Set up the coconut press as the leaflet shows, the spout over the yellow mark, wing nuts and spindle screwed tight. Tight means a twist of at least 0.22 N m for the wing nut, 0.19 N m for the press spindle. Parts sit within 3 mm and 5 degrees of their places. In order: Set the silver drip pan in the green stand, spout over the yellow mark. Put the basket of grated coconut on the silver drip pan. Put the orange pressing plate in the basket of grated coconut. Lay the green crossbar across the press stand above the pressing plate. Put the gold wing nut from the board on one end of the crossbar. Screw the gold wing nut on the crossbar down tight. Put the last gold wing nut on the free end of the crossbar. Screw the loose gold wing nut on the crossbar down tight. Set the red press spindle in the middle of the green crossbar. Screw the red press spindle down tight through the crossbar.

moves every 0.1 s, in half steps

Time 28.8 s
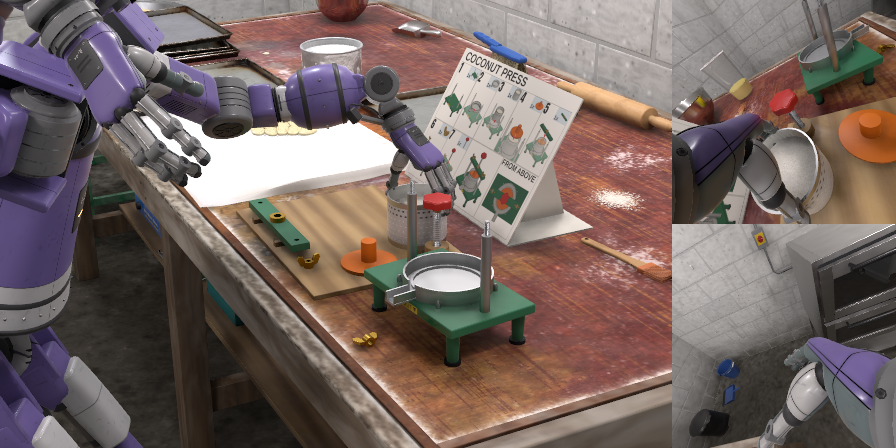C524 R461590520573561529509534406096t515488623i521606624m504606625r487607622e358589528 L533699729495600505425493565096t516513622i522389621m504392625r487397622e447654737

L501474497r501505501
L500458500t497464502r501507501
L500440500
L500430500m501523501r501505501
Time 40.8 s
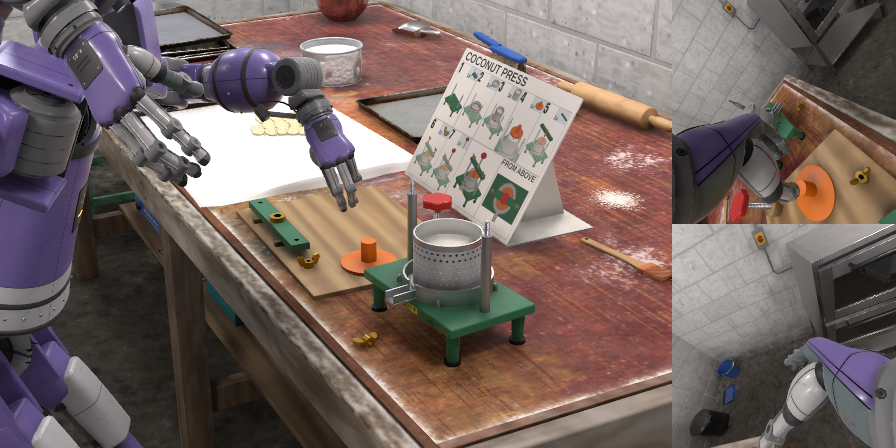C524 R461590519573561529509534406096t515488623i521606624m504606625r487607622e358589528 L499686700527596507470501595044t515483624i524424625m506424625r490460566e417648754

L544550509504514492500
L535536502504510494500
L523520498503506497500
L510510498
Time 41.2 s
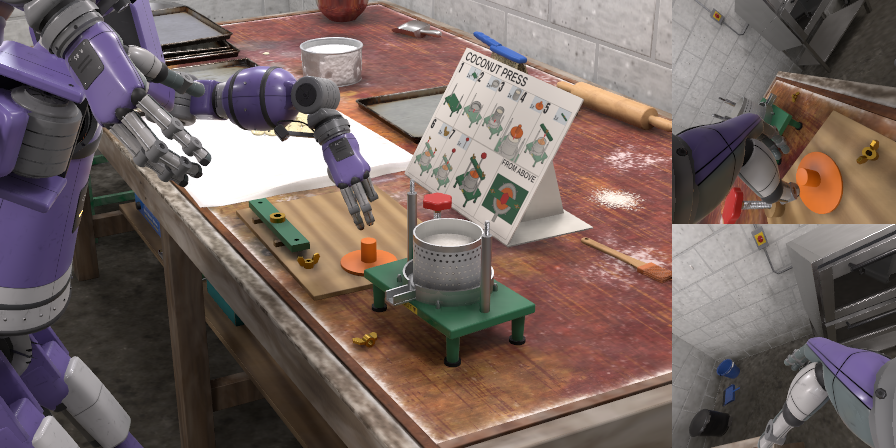C524 R461590519573561529509534406096t515488623i521606624m504606625r487607622e358589528 L506694701531595507477500597044t515483624i524424625m506424625r490460566e422654749

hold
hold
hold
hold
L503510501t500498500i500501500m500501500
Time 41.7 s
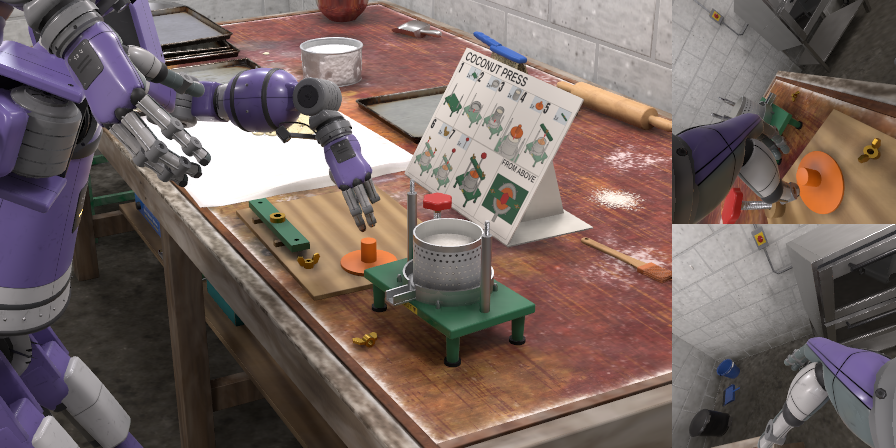C524 R461590519573561529509534406096t515488623i521606624m504606625r487607622e358589528 L507694701532595507477500597044t515483624i524424625m506424625r490460566e422654749

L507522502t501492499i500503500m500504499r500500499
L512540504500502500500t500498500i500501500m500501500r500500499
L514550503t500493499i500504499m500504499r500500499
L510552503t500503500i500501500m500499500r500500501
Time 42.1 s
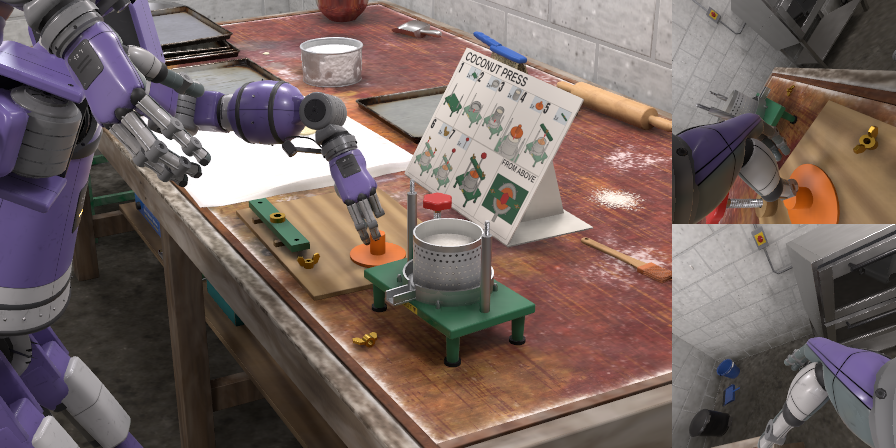C524 R461590519573561529509534406096t515488623i521606624m504606625r487607622e358589528 L509702701531595507478500598035t515477624i524427625m506427625r490460565e423657747

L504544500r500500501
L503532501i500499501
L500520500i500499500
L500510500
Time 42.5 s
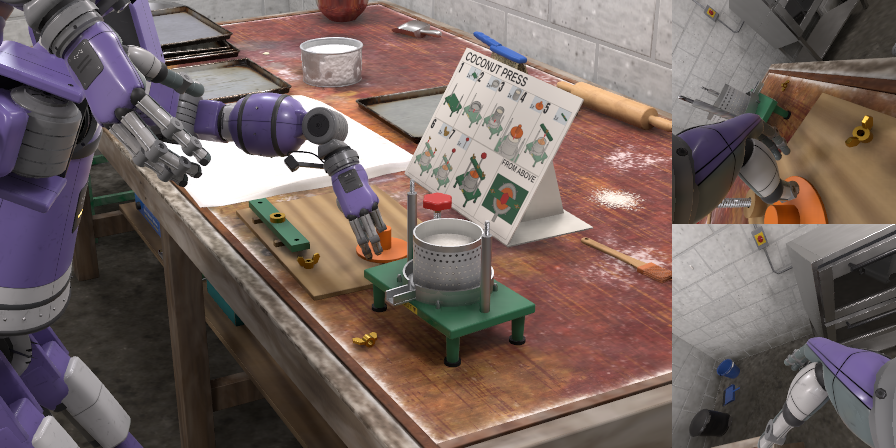C524 R461590519573561529509534406096t515488623i521606624m504606625r487607622e358589528 L510708701532595507478500598040t515481624i524426625m506426625r490460566e423660745

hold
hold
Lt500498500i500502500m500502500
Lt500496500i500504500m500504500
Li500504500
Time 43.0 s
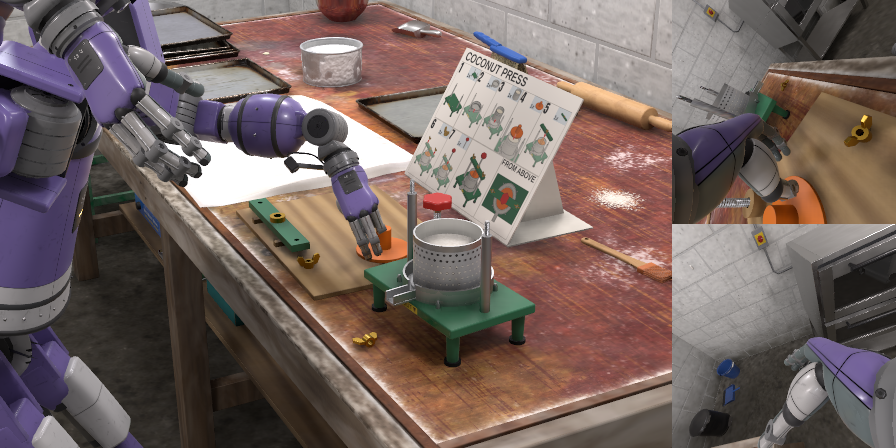C524 R461590519573561529509534406096t515488623i521606624m504606625r487607622e358589528 L510709702532595507478500598035t515478624i524429625m506428625r490460566e423660745

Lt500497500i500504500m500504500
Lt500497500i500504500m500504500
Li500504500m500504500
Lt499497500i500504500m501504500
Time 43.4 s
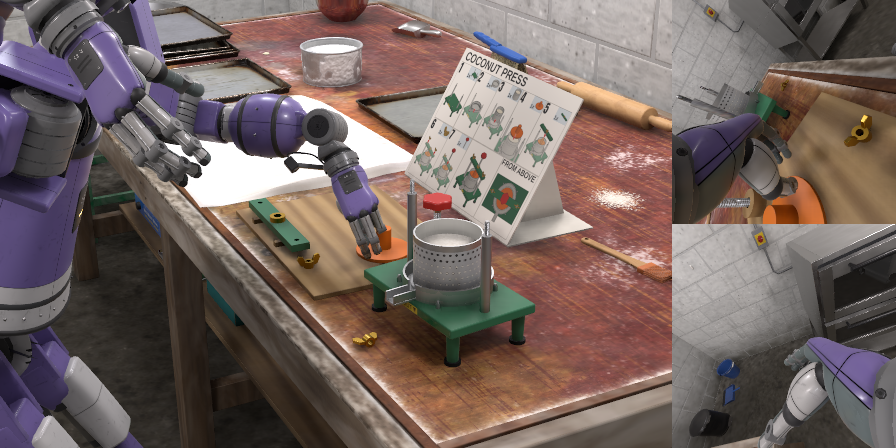C524 R461590519573561529509534406096t515488623i521606624m504606625r487607622e358589528 L510709702532595507478500598027t516475624i524433625m506433625r490460566e423660745

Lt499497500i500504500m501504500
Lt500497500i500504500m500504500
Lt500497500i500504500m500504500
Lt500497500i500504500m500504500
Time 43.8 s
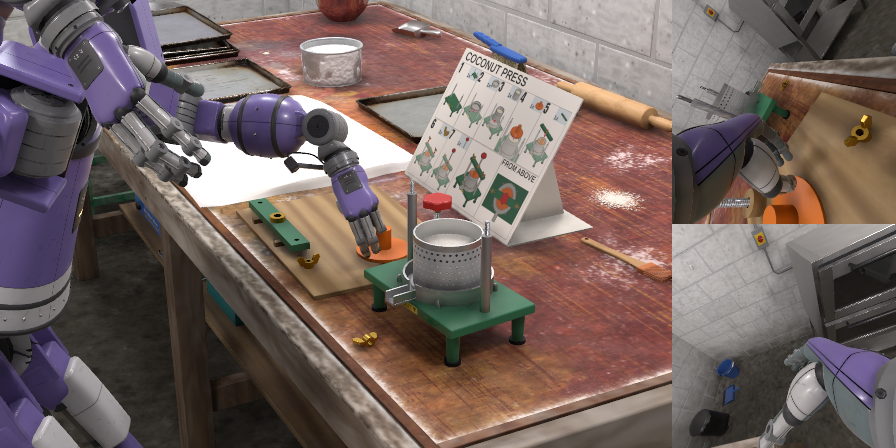C524 R461590519573561529509534406096t515488623i521606624m504606625r487607622e358589528 L510709702532595507478500598018t515472624i524438625m506438625r490460566e423660745

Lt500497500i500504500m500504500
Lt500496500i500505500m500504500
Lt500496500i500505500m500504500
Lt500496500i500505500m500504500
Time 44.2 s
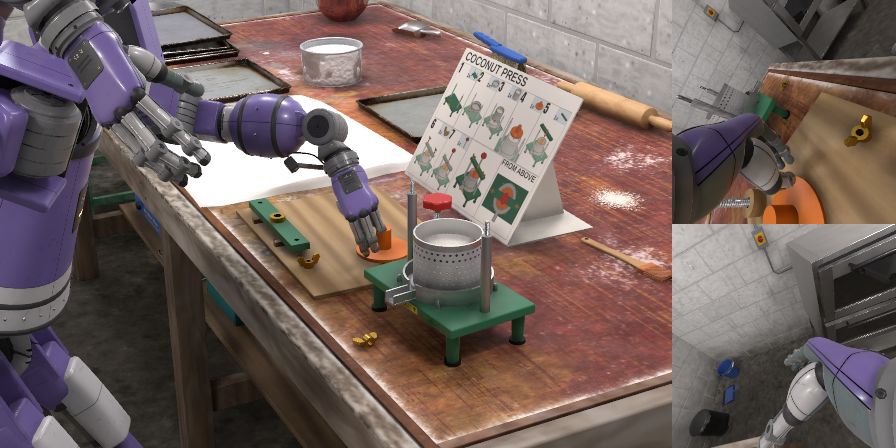C524 R461590519573561529509534406096t515488623i521606624m504606625r487607622e358589528 L510709702532595507478500598009t515467624i524444625m507443625r490460566e423660745

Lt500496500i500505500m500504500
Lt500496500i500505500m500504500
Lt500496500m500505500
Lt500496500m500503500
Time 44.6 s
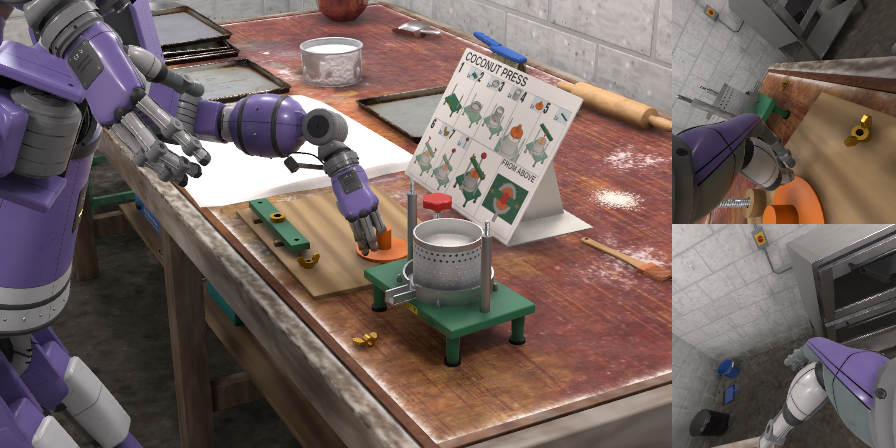C524 R461590519573561529509534406096t515488623i521606624m504606625r487607622e358589528 L510709702532595507478500598000t515462624i524449626m507449625r490460566e423660745

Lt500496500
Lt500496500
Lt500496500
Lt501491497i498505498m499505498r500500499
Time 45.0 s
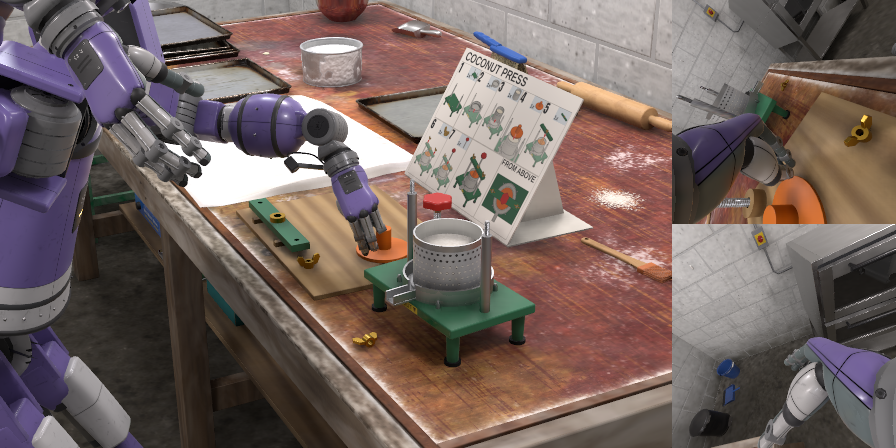C524 R461590519573561529509534406096t515488623i521606624m504606625r487607622e358589528 L510709702532595507478500598000t515459625i524449626m507449625r490460566e423660745

Lt503477490i496512495m499512494r500500497
Lt502483493i498509496m499508496
L500498500t501489496i499506498m499505498r500500498
L500494500t500498498i501498500m498497500
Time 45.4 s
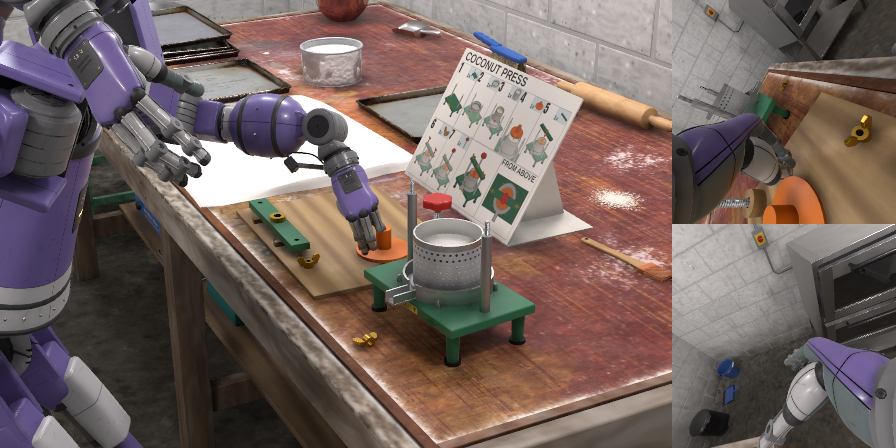C524 R461590519573561529509534406096t515488623i521606624m504606625r487607622e358589528 L510708702532595507478500598000t516457624i524450626m507451625r490460563e423660745

L500488500500502500500t500514500i501484501m500484501r500500502
L501476502500508500500t500525500i501476500m501474501r500500503
L502464506500512500500t499524501i501477500m499478501
L505454513500516500500i499487499m499487500
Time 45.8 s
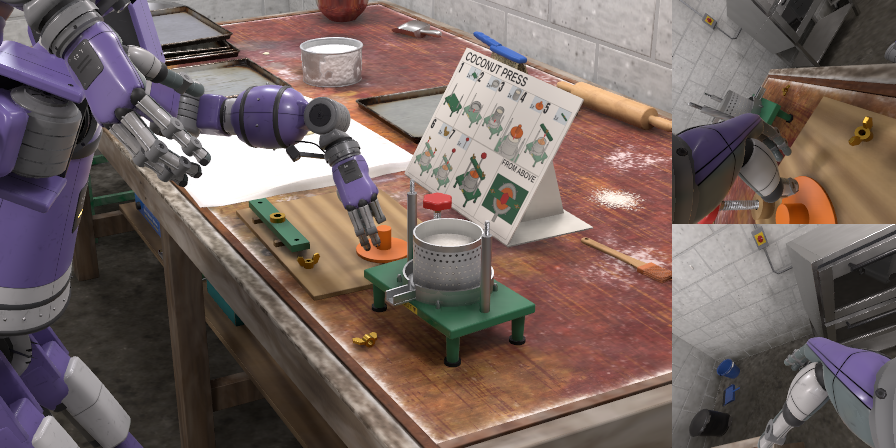C524 R461590519573561529509534406096t515488623i521606624m504606625r487607622e358589528 L510703702532595505484500599040t515480624i525426626m506426626r490460566e424658746

L508452523500518500500t499505500m499496499
L512458534500518500500
L516468543500518500500
L517480545498518501500
